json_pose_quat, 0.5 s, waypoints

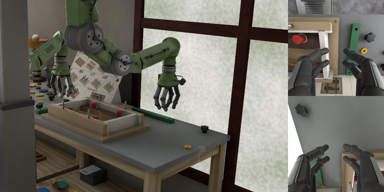R 540 -200 894, 0 0 -100, -100 0 0, 36, tips 18 -26 146, 18 26 147, -18 26 146, -18 -26 146. L 340 291 884, 0 -1 -100, 2 100 -1, 37, tips 18 26 147, 18 -27 147, -18 -26 147, -18 26 146. Base. Camera -701 -1202 1333, 71 66 -24, 68 -73 4
{"right": {"position": [0.540, -0.200, 0.894], "rotation": [0.000, -0.706, 0.708, 0.001], "gripper": 0.036, "thumb": [0.018, -0.026, 0.146], "index": [0.018, 0.026, 0.147], "middle": [-0.018, 0.026, 0.146], "ring": [-0.018, -0.026, 0.146]}, "left": {"position": [0.340, 0.291, 0.884], "rotation": [0.002, 0.008, 1.000, -0.007], "gripper": 0.037, "thumb": [0.018, 0.026, 0.147], "index": [0.018, -0.027, 0.147], "middle": [-0.018, -0.026, 0.147], "ring": [-0.018, 0.026, 0.146]}, "base": [0.000, 0.000, 0.000]}

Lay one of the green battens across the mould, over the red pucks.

{"right": {"middle": [-0.018, 0.027, 0.146], "ring": [-0.018, -0.027, 0.147]}, "left": {"position": [0.347, 0.365, 0.839], "rotation": [0.002, 0.008, 1.000, 0.000]}}
